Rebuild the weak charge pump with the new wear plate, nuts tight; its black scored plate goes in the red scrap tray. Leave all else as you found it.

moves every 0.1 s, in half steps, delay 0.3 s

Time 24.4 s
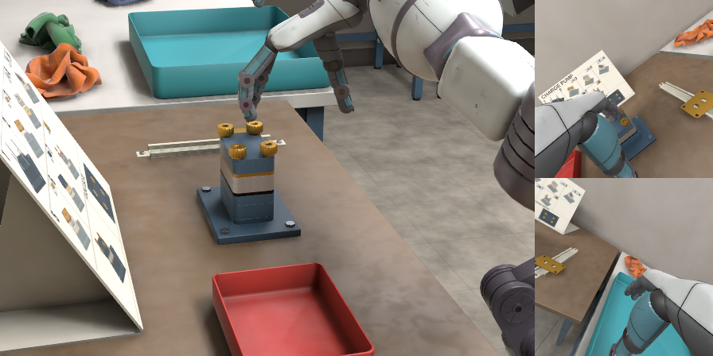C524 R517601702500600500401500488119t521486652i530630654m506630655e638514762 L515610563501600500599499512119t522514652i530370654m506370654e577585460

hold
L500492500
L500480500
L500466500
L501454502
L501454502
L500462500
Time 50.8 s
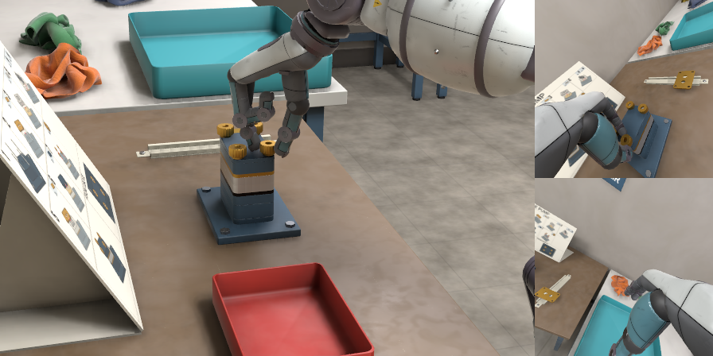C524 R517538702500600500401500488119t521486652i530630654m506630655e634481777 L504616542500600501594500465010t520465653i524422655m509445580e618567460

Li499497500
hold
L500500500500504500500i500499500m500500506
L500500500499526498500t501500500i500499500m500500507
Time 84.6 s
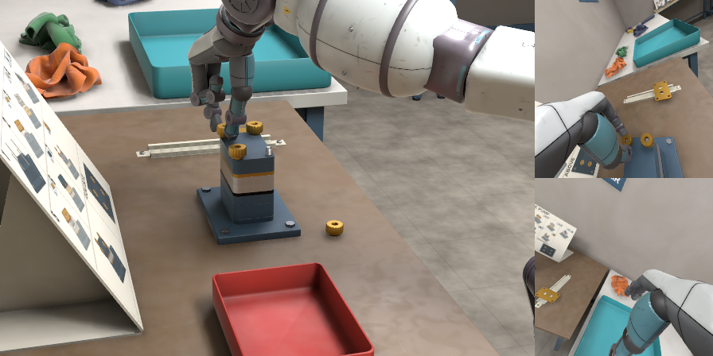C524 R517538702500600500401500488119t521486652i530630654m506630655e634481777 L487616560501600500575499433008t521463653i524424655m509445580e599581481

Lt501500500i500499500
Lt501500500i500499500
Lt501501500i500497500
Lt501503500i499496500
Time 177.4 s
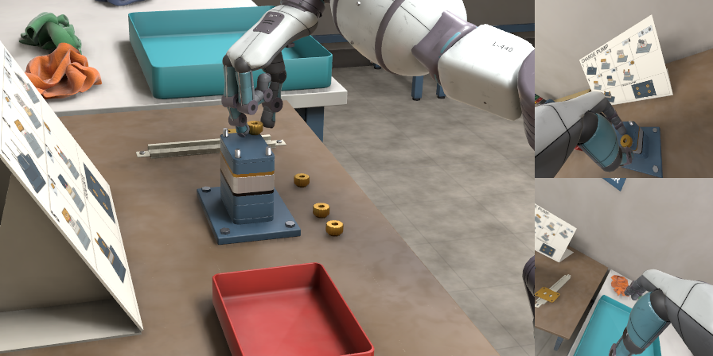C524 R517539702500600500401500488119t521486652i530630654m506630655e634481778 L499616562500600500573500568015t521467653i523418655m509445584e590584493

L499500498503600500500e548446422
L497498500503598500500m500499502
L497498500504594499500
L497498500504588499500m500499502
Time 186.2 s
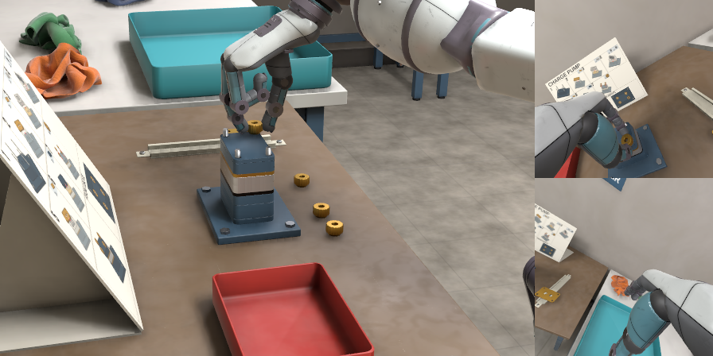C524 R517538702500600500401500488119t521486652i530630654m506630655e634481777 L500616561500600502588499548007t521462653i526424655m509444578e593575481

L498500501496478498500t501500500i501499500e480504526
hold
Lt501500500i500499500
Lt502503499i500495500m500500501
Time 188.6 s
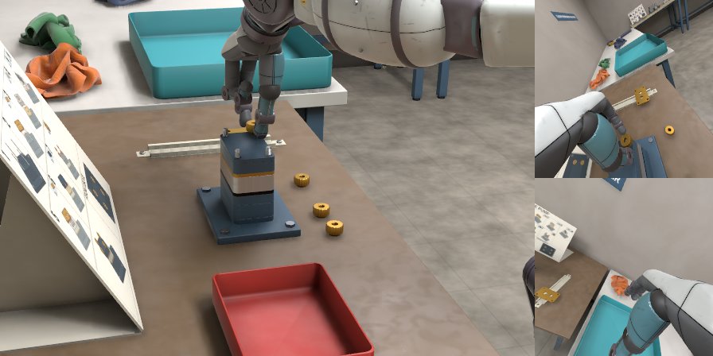C524 R517538702500600500401500488119t521486652i530630654m506630655e634481777 L498616562499600499534500406016t522468653i523417655m508446593e594555469

L501498504500598497500
L501500504499586496500i501505500e430490570
L500498503498566497500t500502500i500505500
L501498502498538497500i500502500
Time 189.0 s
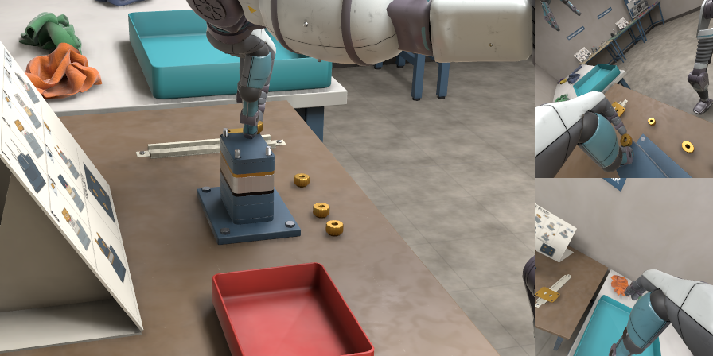C524 R517538702500600500401500488119t521486652i530630654m506630655e634481777 L499616563499600501477500403012t522465653i523420655m508446593e585556477

L503500500499510498500t500495499i500505498m500500499
L500500497499482498500t501489498i502509497m501501496
L500500497499458498500t501492499i501506498
L498500497500434500500m500500496e548504450
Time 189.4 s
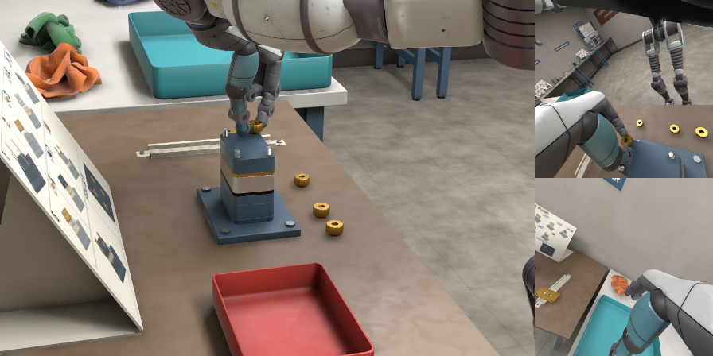C524 R517539702500600500401500488119t521486652i530630654m506630655e634481777 L499616564500600501441501419011t521466653i524423655m508446593e574555488

L498500497498416501500t502492499i501508498m500500496
L499498496501406502500t502491498i501510497m500500496
L502500496502406503500t502490497i502512496m500500496e571498432
L502500496502412503500t503488497i502513496m500500496
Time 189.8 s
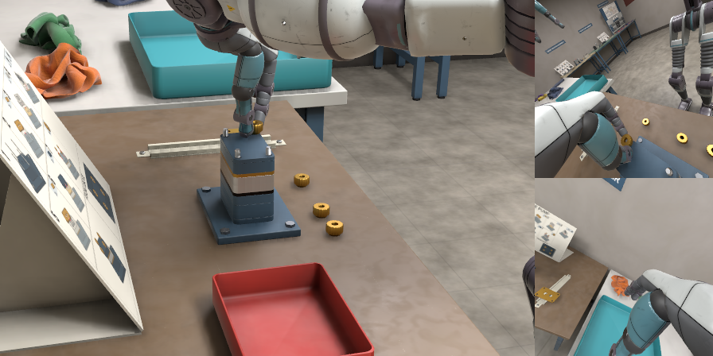C524 R517538702500600500401500488119t521486652i530630654m506630655e634481778 L498616563501600499480499402008t521463653i524423655m509446587e582555480

L500500497502418503500t503486496i502515495m500500496
L500500497502422503500m500500497
L503498498502424503500m500499497e540510477
L503498498501426502500i502514496
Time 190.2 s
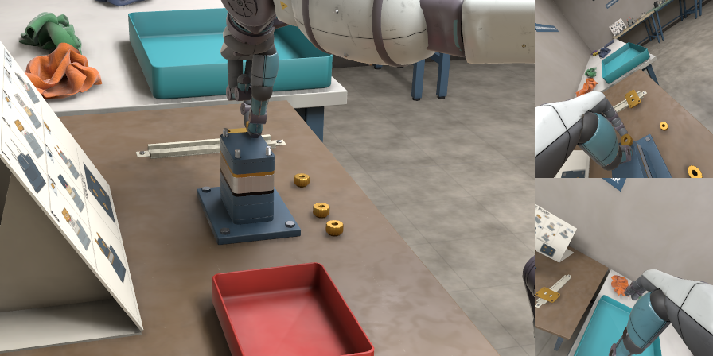C524 R517538702500600500401500488119t521486652i530630654m506630655e634481778 L498616563501600499542499409007t521463653i524424654m509446582e594554469

L503500498501426502500
L502500499500424503500
L503500500500418503500
L503500500500412503500
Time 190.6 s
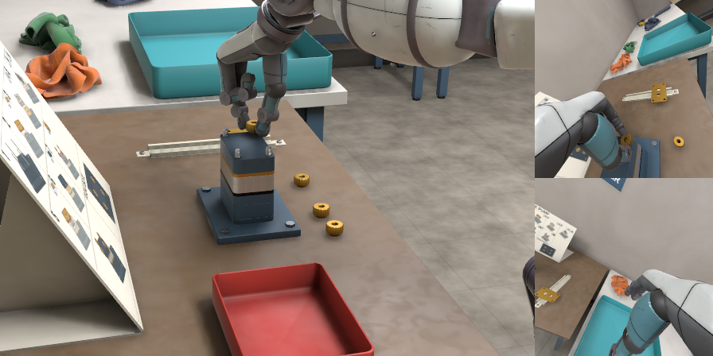C524 R517538702500600500401500488119t521486652i530630654m506630655e634481778 L498616562501600500582499443007t521463652i524424654m509445579e600557466

L502500499498406501500e475544542
L503500500498404501500
L501500502498404501500
L502500503497404500500t503487497i502513496m500499500e444546579
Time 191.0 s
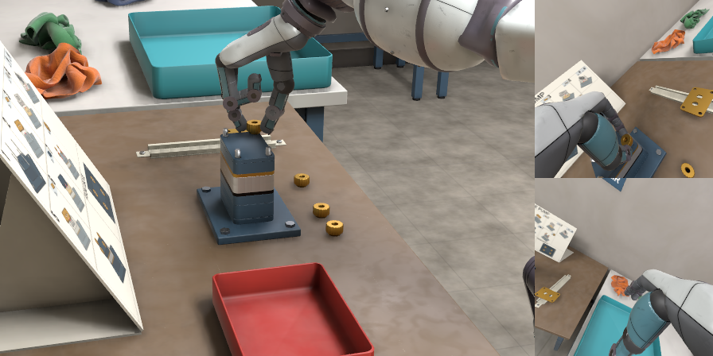C524 R517538702500600500401500488119t521486652i530630654m506630655e634481777 L499616562501600501600499500007t521463652i524424654m509445579e599565471

L502500503496414498500t502493498i501506498
L502500503494432499500t501500500i500499500m500501500
L501500502496456501500t501500500m500501500
L501500502497480500500t501500500i500499500
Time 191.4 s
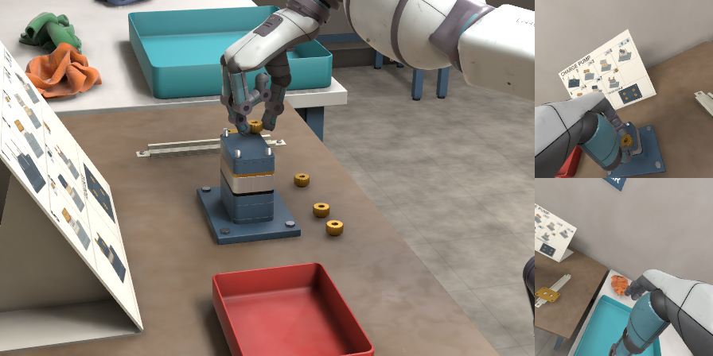C524 R517538702500600500401500488119t521486652i530630654m506630655e634481777 L499616562500600502579499561008t520464653i524425654m509445579e590574484

L500500500t501500500
Lt501501500i500499500
Lt501503500i500497500
Lt501503500
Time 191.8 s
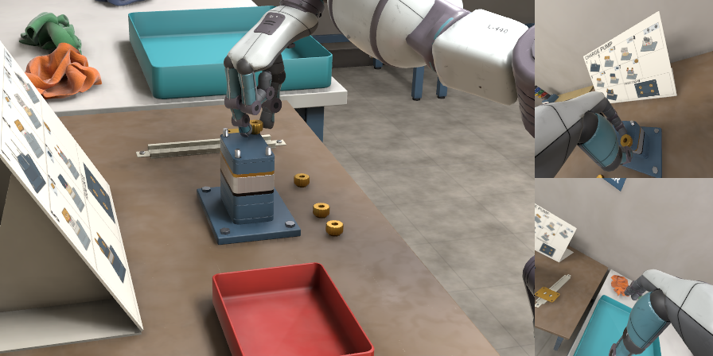C524 R517538702500600500401500488119t521486652i530630654m506630655e634481777 L500616562500600501566500575010t520465653i524422655m509446579e587577490

L498500501500514500500
L498500501500538500500t501500500i499497500m500500506e516476462
L499500498500566500500t500499500m500500507
L499498496500588500500m500500508
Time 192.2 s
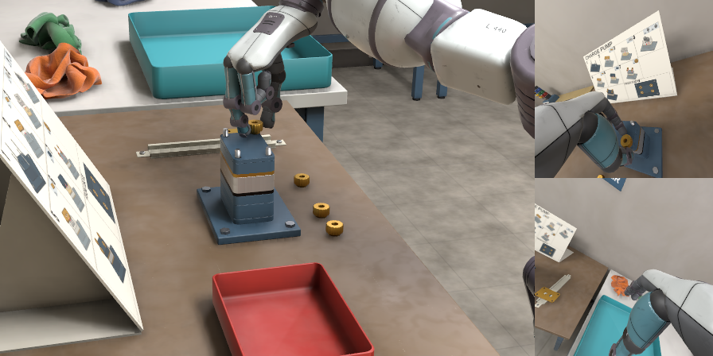C524 R517539702500600500401500488119t521486652i530630654m506630655e634481777 L499616562500600500568500573015t521468653i524420655m509446579e587577490

L499500496500602500500m500502505e556450416
L499498498503606500500m500501505
L497498500504600499500m500500503
L498500501504592499500m500499502e530450451
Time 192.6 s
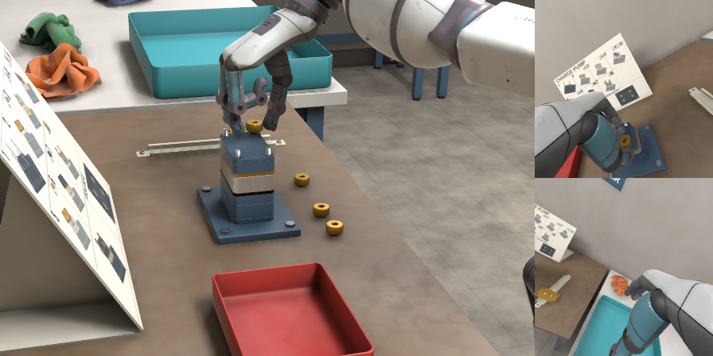C524 R517538702500600500401500488119t521486652i530630654m506630655e634481778 L499616562501600498594500533015t521467653i523417655m509446587e592571480

L497498502506586501500m500499502
L497498500506580501500e504452476
L497498500504574499500m499499502
L497496500504572499500e483466498
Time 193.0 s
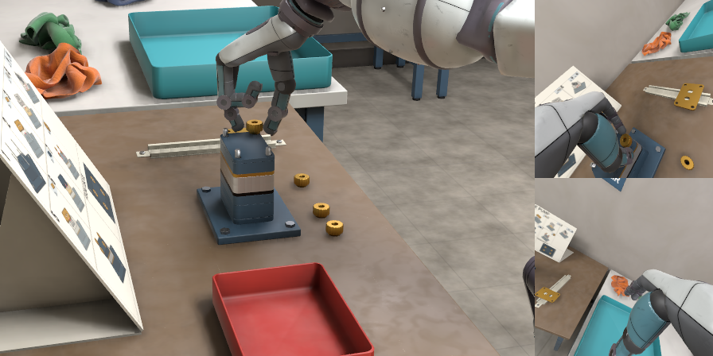C524 R517538702500600500401500488119t521486652i530630654m506630655e634481778 L499616562500600498594499466015t521467653i523417655m509447591e599561468

L500502503503572498500
L498500501503572498500
L498500504502574499500
L500500503502580499500
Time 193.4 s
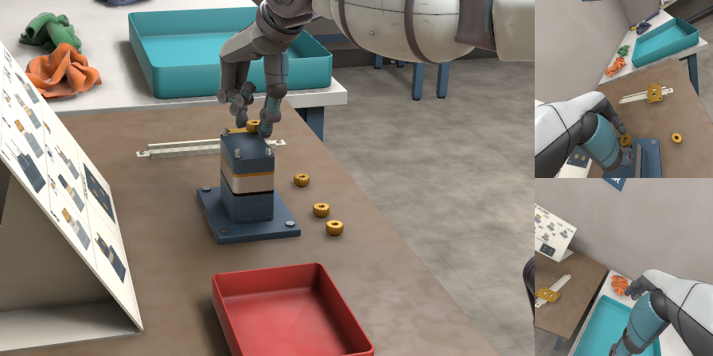C524 R517539702500600500401500488119t521486652i530630654m506630655e634481777 L498616562499600499558500419015t521467653i523417655m508446593e597552466

L501500504500586497500i500501500
L501500504500594497500t500496500i500504500e431502564
L501498504500600497500
L501498504498590497500i500505500
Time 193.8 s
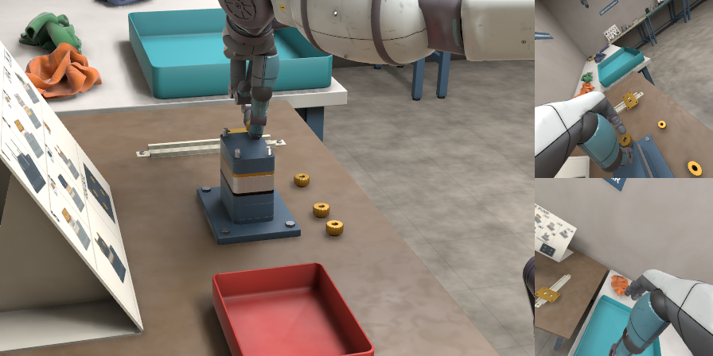C524 R517538702500600500401500488119t521486652i530630654m506630655e634481777 L499616563499600500506500400015t521467653i523417655m508446593e588554473

L502500503498570497500t500497500i501505500
L501500502498542497500t500502500i501505500
Lt500498499i500502499
L500500500499486498500t501491498i501508497m501500497e504494492
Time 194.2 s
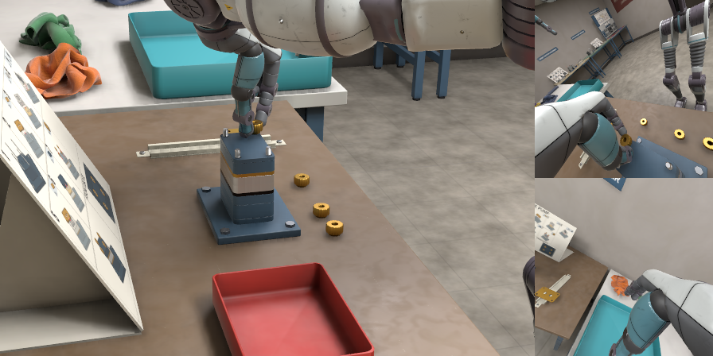C524 R517539702500600500401500488119t521486652i530630654m506630655e634481777 L499616563499600501447500415010t521465653i523422655m508446593e576554486

L499500498499462498500t501484496i502513496m501501496
L499498498500438500500
L500498497501418502500t502485496i502514496m500500496
L499498496501408502500t503485496m500500496e570500428
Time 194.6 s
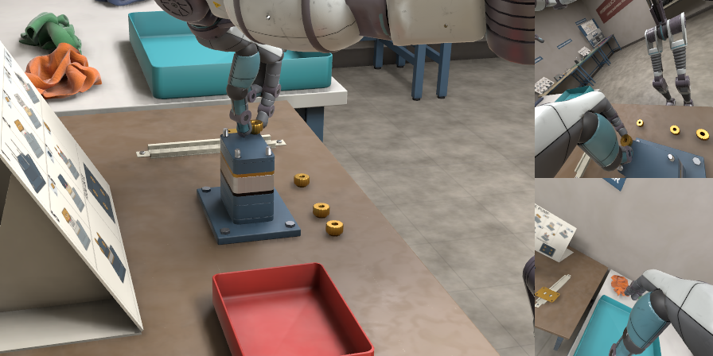C524 R517538702500600500401500488119t521486652i530630654m506630655e634481778 L499616563500600500452500413008t521463653i524424654m509446590e576553486

L499498496501406502500m500500496
L499498496502412503500m500500496
L500498497502418503500
L500500497502422503500m500500496
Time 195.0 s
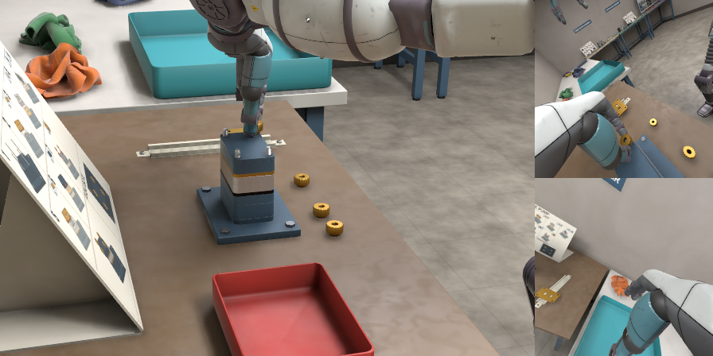C524 R517538702500600500401500488119t521486652i530630654m506630655e634481778 L498616563501600499510499401007t520463653i524424655m509446586e588553473

L500498497502424503500
L503500498501426502500m500499497
L503500498501426502500
L502500499500426503500
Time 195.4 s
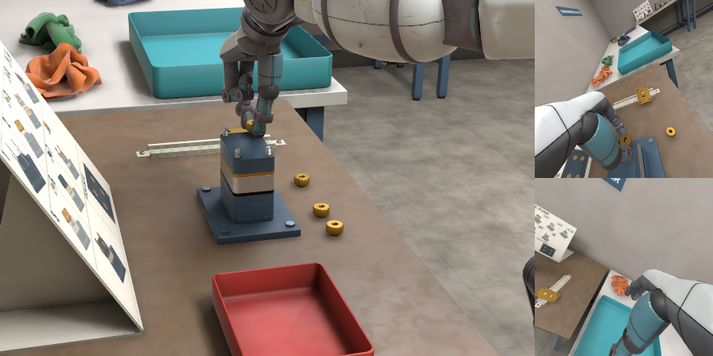C524 R517538702500600500401500488119t521486652i530630654m506630655e634481778 L498616562501600500562499421007t520463653i524424655m509446581e597552466

L502500499500422503500
L502498499498416501500
L502500499498410501500
L502500499498406501500
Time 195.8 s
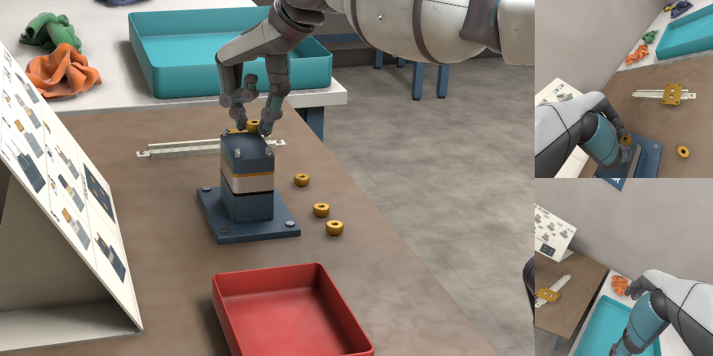C524 R517538702500600500401500488119t521486652i530630654m506630655e634481778 L499616562501600501593500463008t520463652i524424655m509445579e599556465

L503498500497406502500t504486496m500499499
L503500500496404501500e447544572
L501500502497410500500t502490498i501509498
L501498502497424500500t500498500i500502500m500501501
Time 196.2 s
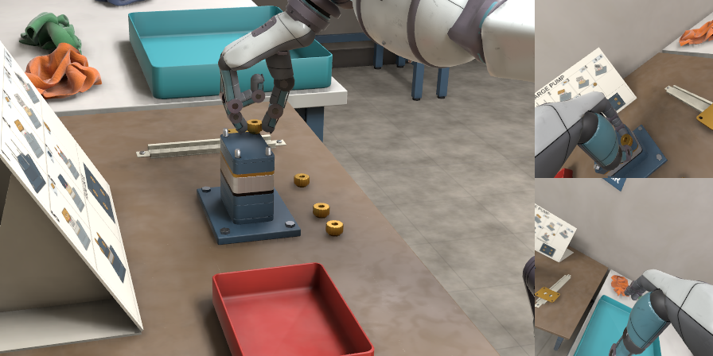C524 R517538702500600500401500488119t521486652i530630654m506630655e634481777 L499616562500600502598499519008t520463653i524424655m509445579e597564471

L501500502497444500500t499500500i500499500
L501500502496470498500
Lt501500500i500499500
L500500500497498500500t501501500i500499500
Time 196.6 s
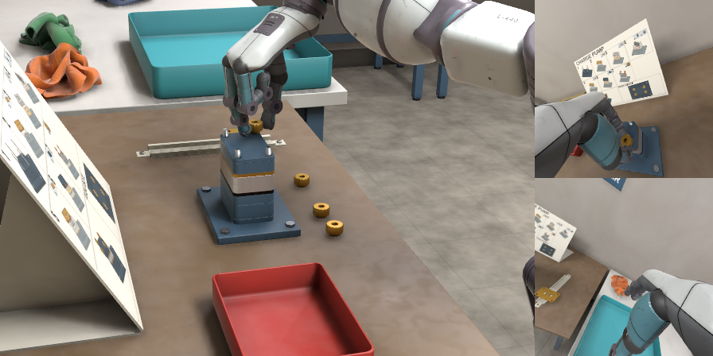C524 R517539702500600500401500488119t521486652i530630654m506630655e634481777 L500616562500600502572499570010t520464653i524424655m509445579e588573485

Lt501503500i499497500
Lt501503499
hold
L500500500500508500500t501500500i500497500m500501506
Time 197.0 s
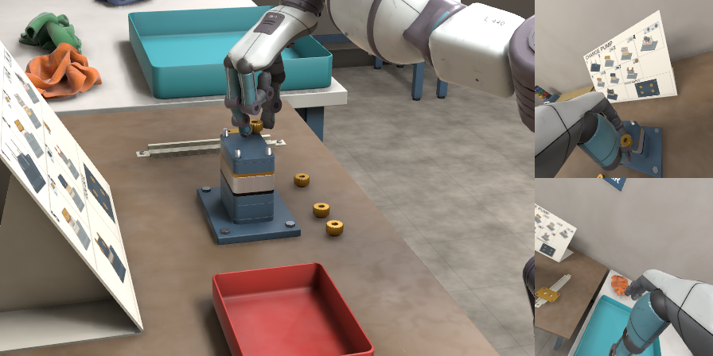C524 R517538702500600500401500488119t521486652i530630654m506630655e634481777 L500616562500600500566500575012t520466653i523421655m509445580e585575489

L499500498500530500500m500500507e512478470
L497500500500556500500m499500509
L496498498500580500500
L499500498502596499500m500501504e554454420
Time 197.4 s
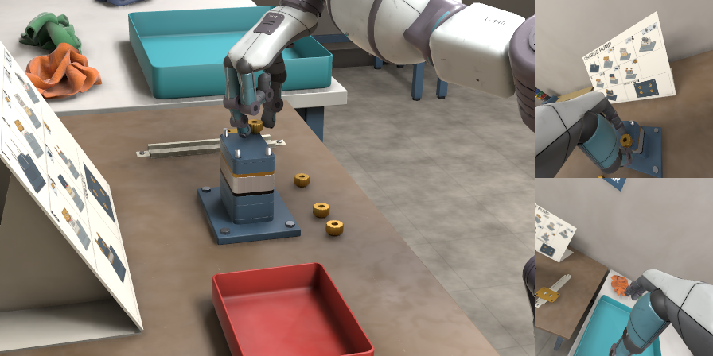C524 R517539702500600500401500488119t521486652i530630654m506630655e634481778 L499616562500600500572500569015t521467653i523417655m509446585e586573487

L497498500503604500500m500500503
L498498501504604502500e550446431
L498500501506596501500
L497498500504588499500m500500501
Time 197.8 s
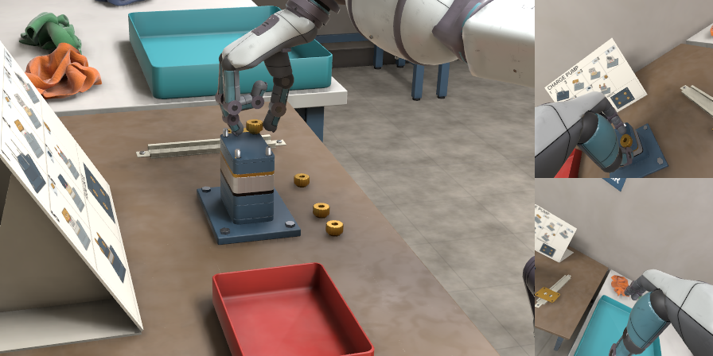C524 R517538702500600500401500488119t521486652i530630654m506630655e634481778 L499616562501600498599500513015t521467653i523417655m509446591e595564473

L497498502504580499500
L496496501504574499500e495452484
L498500501504572499500
L498498501504570499500
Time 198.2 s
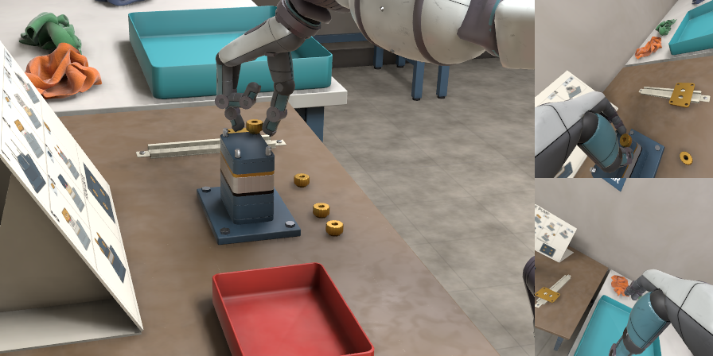C524 R517538702500600500401500488119t521486652i530630654m506630655e634481778 L499616562500600498587499452015t521467653i523417655m509446592e599555465

L500502503503570498500
L498498501502570499500
L500498503502574499500
L501500504500582497500
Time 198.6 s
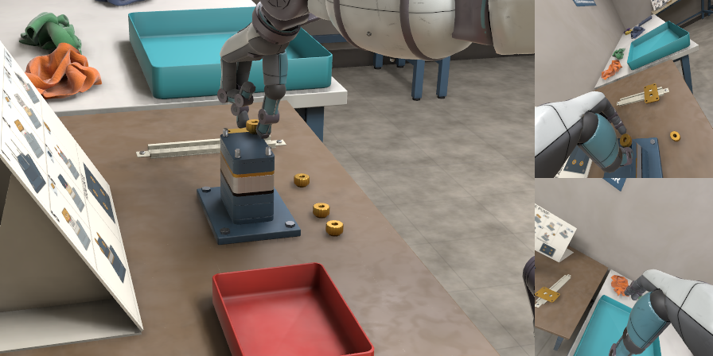C524 R517539702500600500401500488119t521486652i530630654m506630655e634481777 L499616562499600499559500419015t521467653i523417655m509446592e597550465

L499500506500590497500t500499501i500503500
L501500504500596497500t500496501i500505500
L501500504500596497500i500505500
L501498504498584497500t500494500i500506500
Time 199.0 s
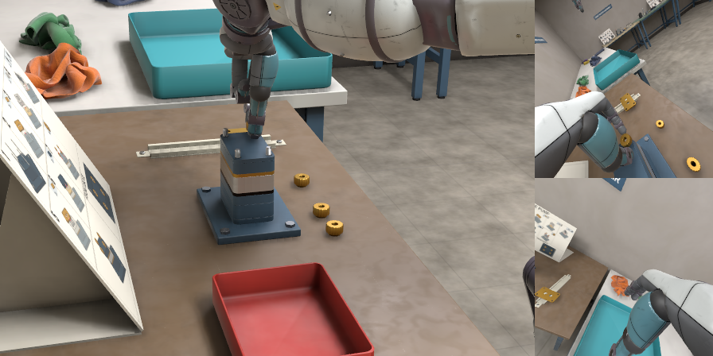C524 R517538702500600500401500488119t521486652i530630654m506630655e634481777 L499616563499600500507500400015t521467653i523417655m509446592e590552471

L501498504498560497500t500499500i500503500
L502500503498532497500t501494498i501506498m500500499
L501500502499504498500t501487496i502511496m500500496
L500500500499478498500t501483495i502513496e512496483
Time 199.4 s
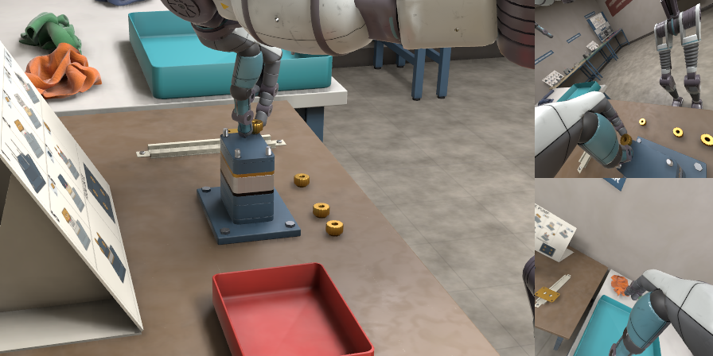C524 R517539702500600500401500488119t521486652i530630654m506630655e634481777 L499616563499600501445500417009t521464654i523422656m509446593e575553487

L500500500499452498500t501485496i502511497m500500496
L499498498500428500500t501488497i501509497m500500496
L500498497501412502500t503487497i502510497m500500496e567502433
L500498497501406502500t503485496i501512496m500500496
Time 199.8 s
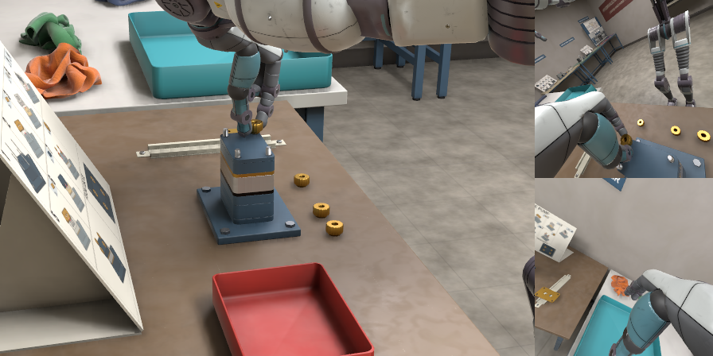C524 R517539702500600500401500488119t521486652i530630654m506630655e634481777 L499616563501600500455500411007t520463653i524424655m509446588e576553484

L500498497501408502500t504484496i502514496m500500496
L500498497502414503500t504483495m500500496
L500498497502422503500m500500496
L502498499502426503500i502515495m500499497
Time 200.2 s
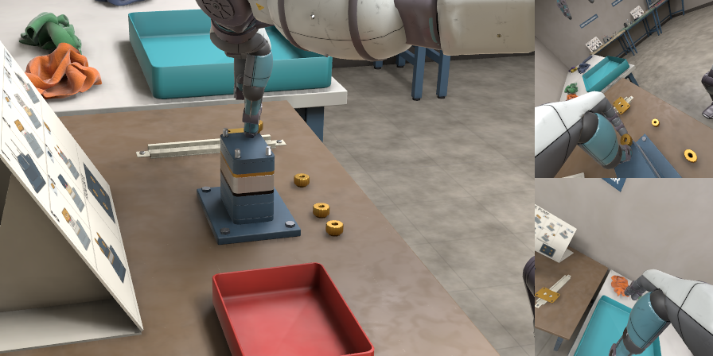C524 R517538702500600500401500488119t521486652i530630654m506630655e634481778 L498616563501600499509499400007t520462653i524423654m509446584e586553475

L502498499502428503500
L502498499500428503500
L502498499500426503500
L502498499500424503500
